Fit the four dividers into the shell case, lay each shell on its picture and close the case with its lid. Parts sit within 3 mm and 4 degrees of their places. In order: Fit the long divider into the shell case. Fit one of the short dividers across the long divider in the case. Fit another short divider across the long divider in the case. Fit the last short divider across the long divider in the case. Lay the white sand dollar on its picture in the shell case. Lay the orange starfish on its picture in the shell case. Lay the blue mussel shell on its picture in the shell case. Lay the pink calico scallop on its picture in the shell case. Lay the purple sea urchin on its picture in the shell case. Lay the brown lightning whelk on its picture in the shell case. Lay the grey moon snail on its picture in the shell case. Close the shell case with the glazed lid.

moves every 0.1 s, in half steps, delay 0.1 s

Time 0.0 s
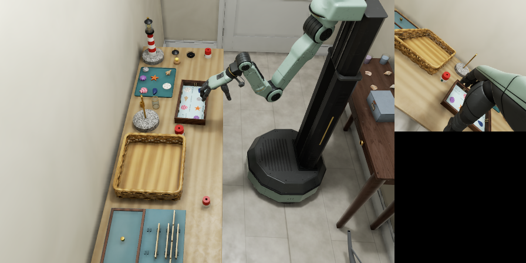C552 R526822556500600500400500500115t519487648i527625649m505626650r484626645e604834580

hold
R498496514499502504500
R495490534497508512500
R491482556495514519500
R487476575495516526500
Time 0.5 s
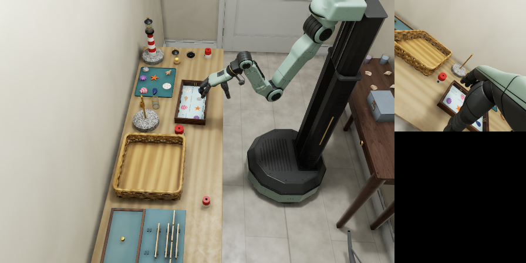C552 R524819565489599498401489508115t519487648i527625649m505626650r484626645e607835583

R486476587494518529500
R487480592493520531500
R487486590495522532500
R490492589497522532500
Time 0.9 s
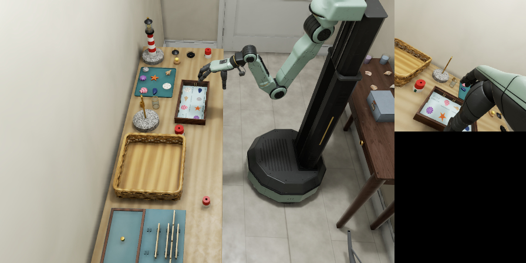C552 R520815585465594497409467524115t519487648i527625649m505626650r484626645e616840592

R490500589499520533500
R490508589501520534500
R490516589501520534500
R490522589501520534500
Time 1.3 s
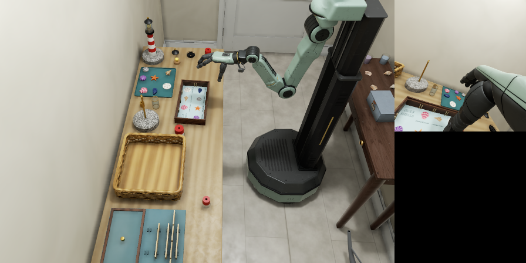C552 R517816603446584502421449535115t519487648i527625649m505626650r484626645e634845597

R488528588503520534500
R486534587505520535500
R487534575505518528500
R491528556504512522500
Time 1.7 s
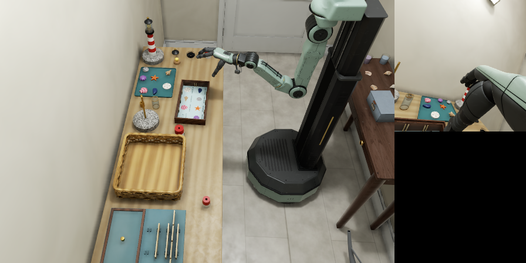C552 R514821622429569512441432544115t519487648i527625649m505626650r484626645e648846598

R493516533503508513500
R498508514
hold
hold
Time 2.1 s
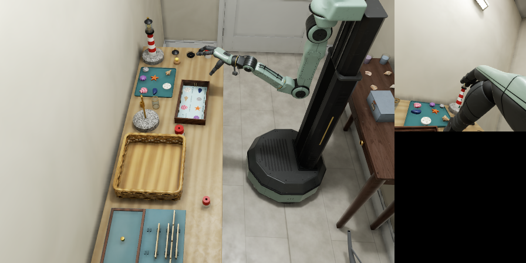C552 R513823626425565515447428545115t519487648i527625649m505626650r484626645e651846598

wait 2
Ri501500500m501500500r500488501
Ri502500500m502500500r500451492
Ri503500500m502500500r501430465
Rm502500500r503442438
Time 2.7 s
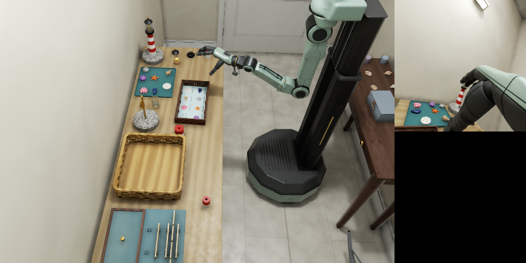C552 R513823626425565515447428545115t519487648i529625649m507626650r485575635e651846598

Rr502474446
hold
Rr501500492
Rr500500498
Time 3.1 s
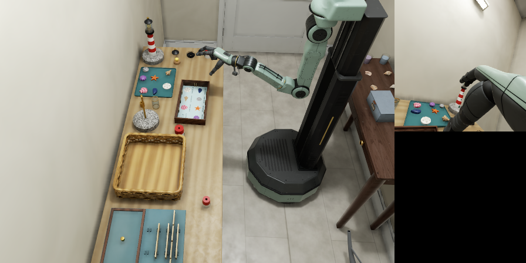C552 R513823626425565515447428545115t519487647i530625649m508626650r487549581e651846598

B500500502
B500500506
B500500512
B500500517
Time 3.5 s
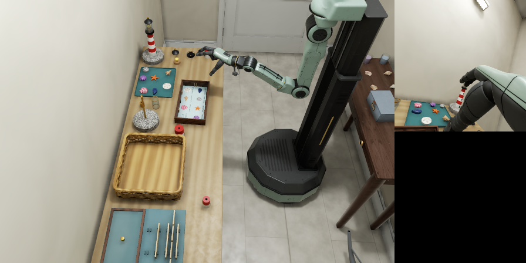C552 R512823625425565514446428544115t519487647i530625649m508626650r487549580e651846597

B500500523
R499500497 B500500529
B500500534
B500500538
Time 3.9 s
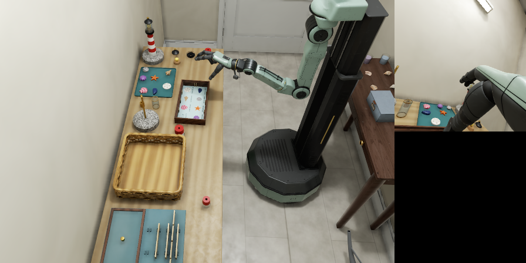C552 R511823612424565509443428540115t519487647i530625649m508626650r487549580e650846596

B500500543
B500500547
B500500552
R501500498 B500500555
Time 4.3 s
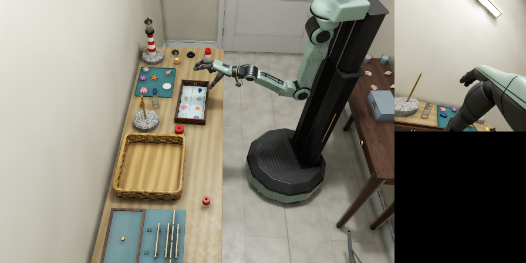C552 R510823587424565497438428530115t519487647i530625649m508626650r487549580e651846593

B500500558
B500500561
B500500563
B500500565
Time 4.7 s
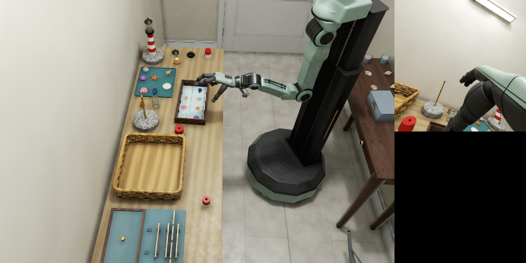C552 R515823557426565482433428518115t519487647i530625649m508626650r487549580e652846590

B500500567
B500500568
B500500569
B500500569
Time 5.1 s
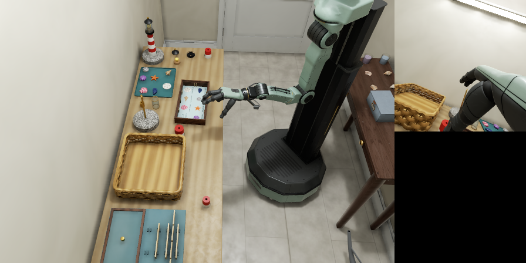C552 R525823530430565469431428506115t519487647i530625649m508626650r487549580e654846587

B500500568
B500500566
B500500565
B500500564
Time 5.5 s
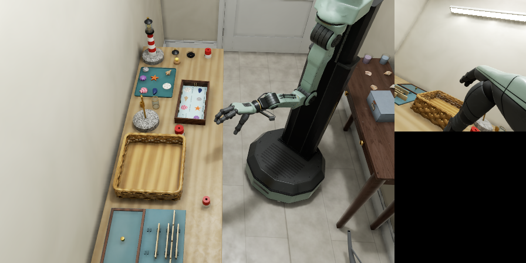C552 R543823501438565455431428491115t519487647i530625649m508626650r487549580e657846584

B500500562
B500500558
B500500555
B500500552
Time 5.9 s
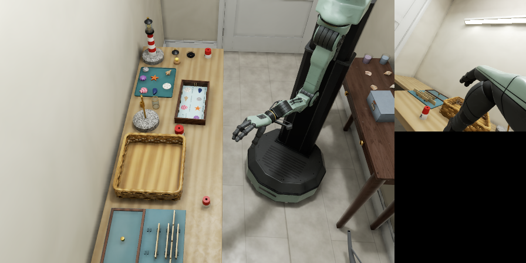C552 R563823479448565445434428478115t519487647i530625649m508626650r487549580e660846582

B500500548
B500500543
B500500539
B500500534
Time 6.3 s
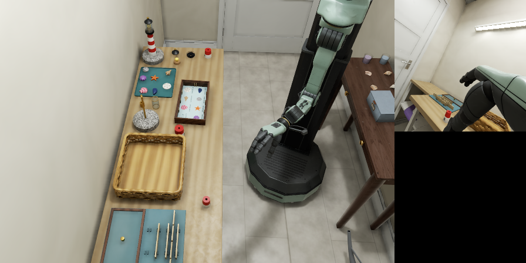C552 R581823465456565438438428469115t519487647i530625649m508626650r487549580e662846581

R498502500 B500500529
B500500524
B500500518
R498500502 B500500512
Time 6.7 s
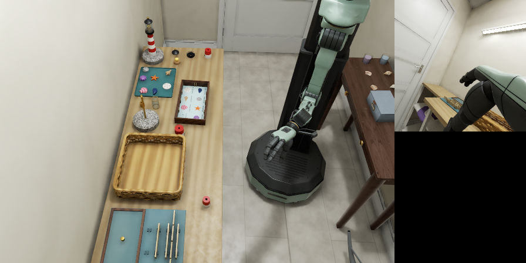C552 R593823458462565434441428463115t519487647i530625649m508626650r487549580e663846580

B500500507
B502500502
B507500495
B516500489
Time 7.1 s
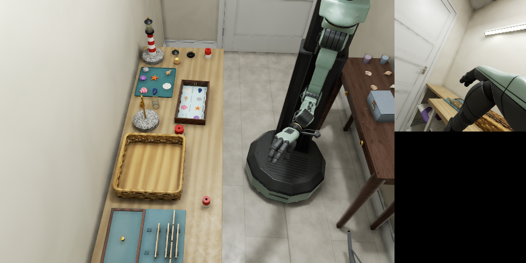C552 R594823457462565433441428463115t519487647i530625649m508626650r487549580e663846579

B525500483
R498504494500500500500 B533499479
B540499474
B546499471
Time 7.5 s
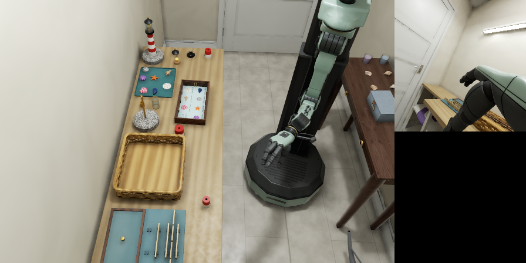C552 R583823450459564435440428467115t519487647i530625649m508626650r487549580e657846566

R498502500 B551498468
B555498464
B559498464
B561498463
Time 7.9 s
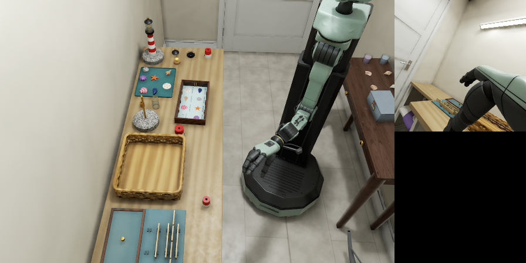C552 R556823436452564441436428474115t519487647i530625649m508626650r487549580e645846545

B560498462
B558498463
B556498464
B553498467
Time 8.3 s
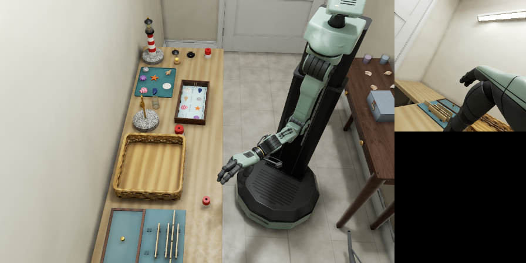C552 R529823426445564447433428481115t519487647i530625649m508626650r487549580e630846524

B548498470
B542499475
B536499479
B528499483
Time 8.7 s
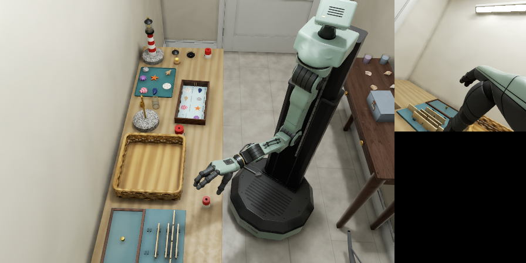C552 R510823420441565451432428486115t519487647i530625649m508626650r487549580e617846509

R503498501 B519499488
B510500494
hold
hold
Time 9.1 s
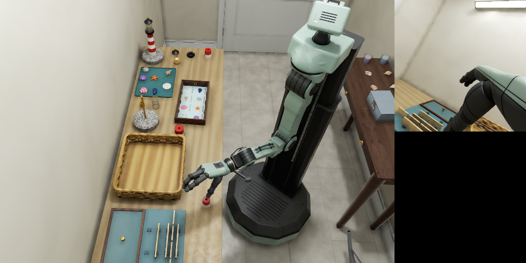C552 R502823418440565453432428488115t519487647i530625649m508626650r487549580e613846505

hold
hold
hold
R491506495504502494500t500503501i500494501m500497500 B500500500
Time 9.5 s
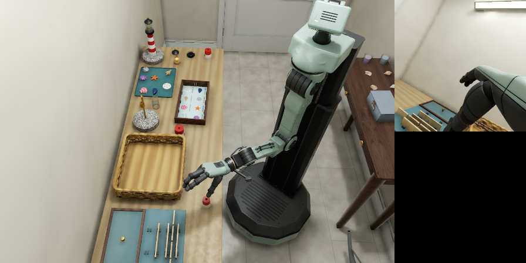C552 R502823419440564453432428489115t519487647i530625649m508626650r487549580e613846505

R481512491507506486500t500506501i500491501m500493500
R467518486510510478500t500509501i500489500m500491500
R459524482513512472500t500510500i500490500m500490500
R456528481515512471500t500510500i500490500m500489500
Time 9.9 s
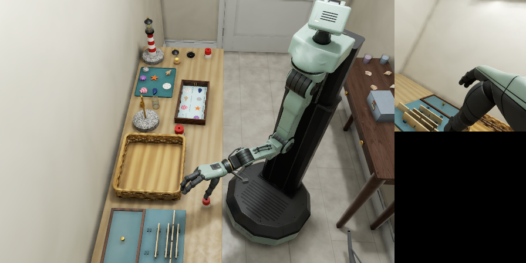C552 R496827416448576462421440489098t520497649i530612650m508616650r487549580e604845496

R458530480517514470500t500510500i500490500m500489500
R458532480517514470500t500511500i500490500m500489500
R456536481515514471500t500511500i500490500m500490500
R454544481516514473500t500511500i500489500m500489500
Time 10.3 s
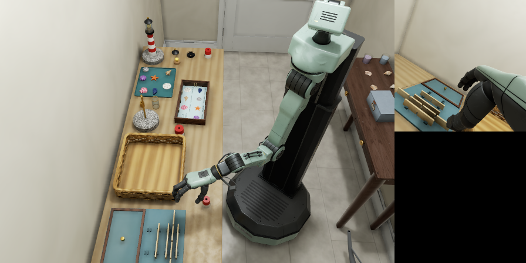C552 R488834413462589475409459491074t520508649i530600650m508603650r487549580e589841483

R454548481518514472500t500510500i500489500m500489500
R456552481518514472500t500510500i500489500m500489500
R456556481518516472500t500509500i500489500m500489500
R459562482517514475500t500509500i500489500m500489500
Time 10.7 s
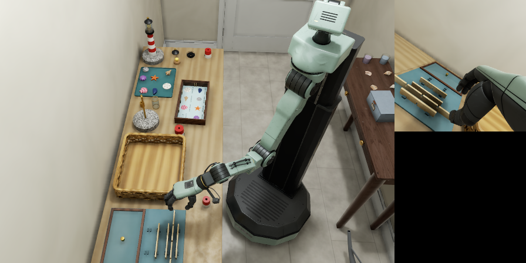C552 R479846409481598490402480498048t520521649i530586650m508589650r487549580e575833471

R464564484515512480500t500510500i500489500m500489500
R478558490509508487500t500510500i500494500m500490500
R491548495t500511500i500496500m500495500
R500528500t500502499i500497499m500498499
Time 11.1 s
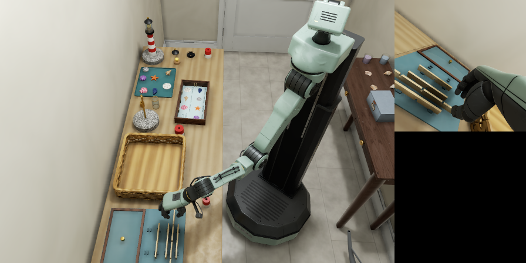C552 R473859407495600501400495504023t520533649i530575650m508576650r487549580e568827465

R503510501t501510497i500493498m500494498r500500497
Rt500502500i501500500m500498500r500500499
Rt500503500i500499500m500499500
R500502500t500510498i499496499m500496499r500500498
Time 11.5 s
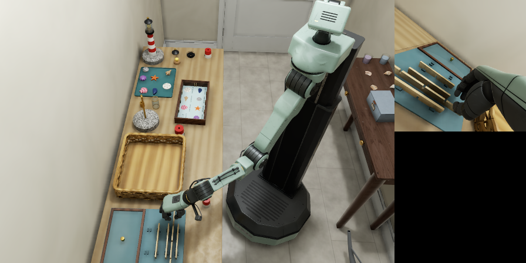C552 R473862407494600500400494504013t520540648i531572650m508573649r487549579e569828466

Rt499499501i500502501m500501501r500500501
Ri500504501m500502501
hold
R500502500
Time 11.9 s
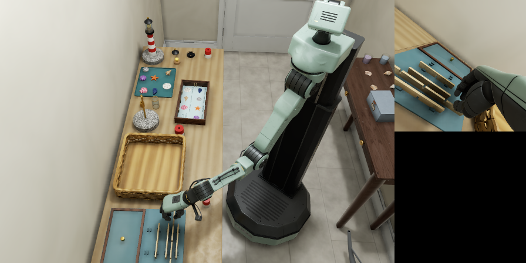C552 R473862407494600500400494504015t519539649i530573650m508573650r487549580e569828466

R503518501
R505536502499500498500
R505544502
R501542502
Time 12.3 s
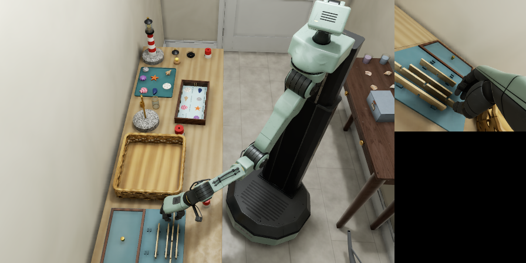C552 R474867407495600500400495504016t519539649i530574650m508574650r487549580e570829467

R500526500
hold
hold
hold
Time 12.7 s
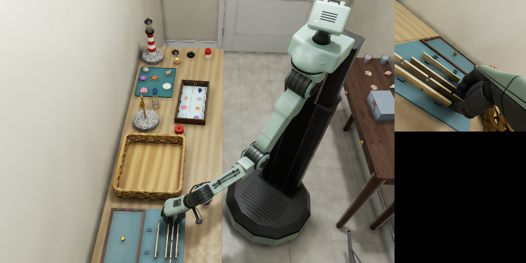C552 R474872407495600500400495504016t519539649i530574650m508574650r487549580e571829467

hold
Rt500505500i500496500m500497500
Rt500507500i500494500m500495500
Ri500494500m500495500
Rt500506500i500494500m500495500
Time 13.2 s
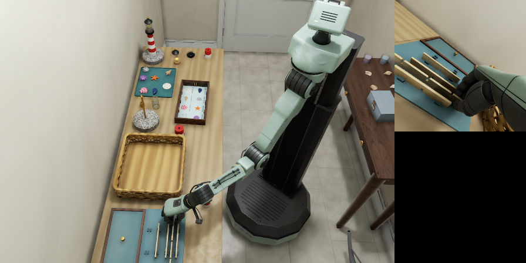C552 R474872407495600500400495504005t519545649i530569650m508569650r487549580e571829467

Rt500505500i500494500m500495500
Rt500501500i500498500m500495500
Rt501509497i499495498m500496498r500500499
Rt502520492i498491496m499493495r500500496
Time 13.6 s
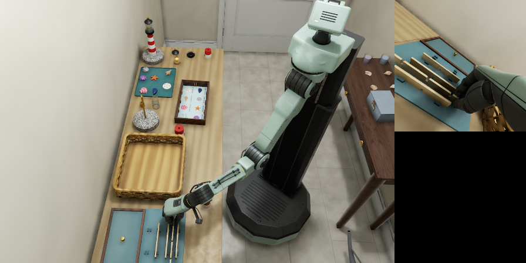C552 R474871407494600500400495504001t519545650i531566651m508566651r487549580e571829467

Rt503528488i497488494m499490493
Rr500500496
R500490500i497486495m499488495r500500497
R500468500t504524490i498486495m499488494r500500497
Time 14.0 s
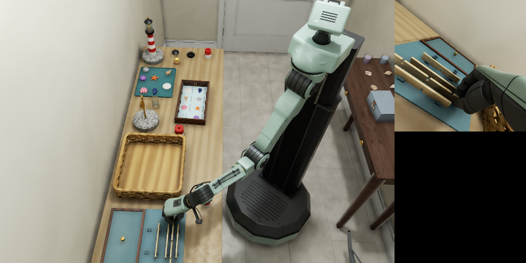C552 R474871407495600500400495504000t519548648i530566650m508567649r487549574e571829467

R500452500r500501497
R500450500
R500462500t503525490r500501497
R500482500
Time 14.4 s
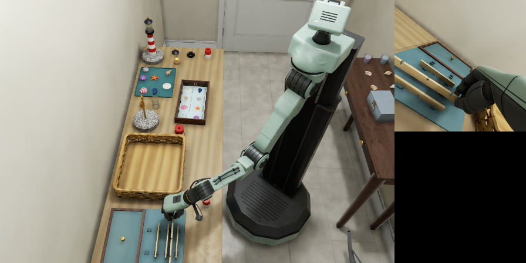C552 R474861407494600500400494504000t519548649i531566650m508566649r487550571e569828466

Rr500501497
R500500500
hold
Rr500501499
hold
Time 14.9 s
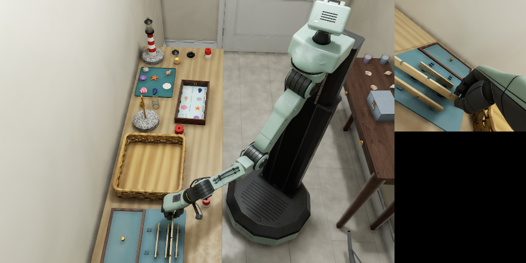C552 R474860407495600500400495504000t519548649i531566650m508566649r487552568e569828466

hold
R501480506
R504458518499500503500
R507454549496500511500
R512462585494498516500
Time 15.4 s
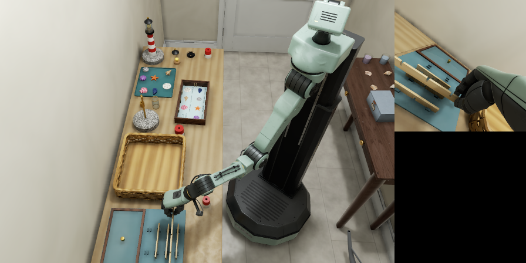C552 R475852415489599498401489504000t519548649i531566650m508566649r487552568e571830469

R514466602493496519500
R514466602491498519500
R513468600493498519500
R514470602495498518500
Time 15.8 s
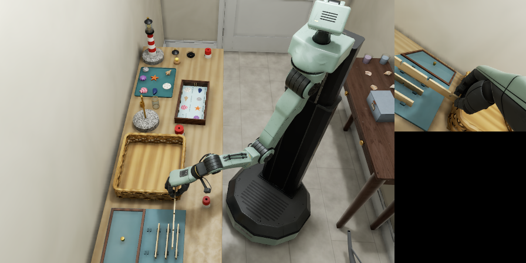C552 R477845437475596492403475503000t519548649i531566650m508566649r487552568e582839484

R514472603497500517500
R514474603497500517500
R512478602499502516500
R512484602500502513500
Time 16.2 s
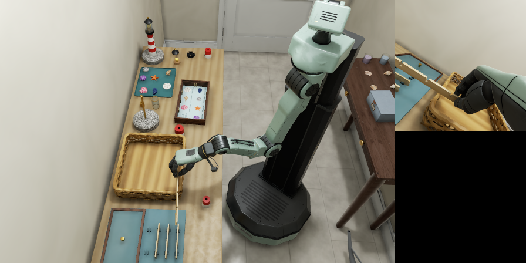C552 R480839460463592490407463504000t519548649i531566650m508566649r487552568e594844496

R512486602501502513500
R512488602504504514500
R512490602505506511500
R512492602506506508500
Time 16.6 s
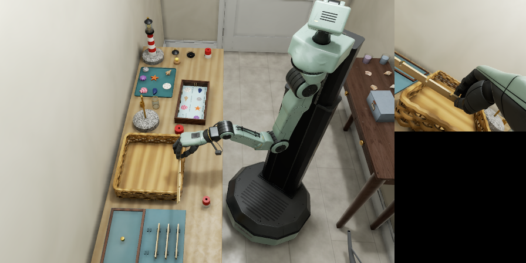C552 R482836483455589493411455505000t519548649i531566650m508566649r487552568e605846503

R511492601506506508500
R511496601507506506500t504525490i496486494m499489495
R512496602509506505500
R510496603508506503500
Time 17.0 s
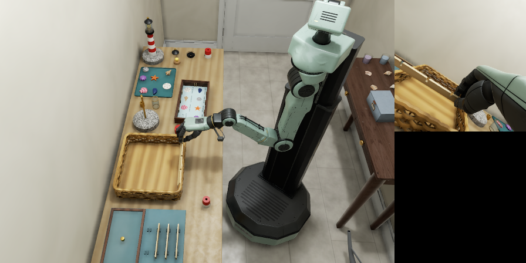C552 R484835503451587498413451506000t519548649i530566650m508566650r487552568e611846504

R509498601507508501500
R509500601509508500500
R510500603508508498500
R510502603507508497500
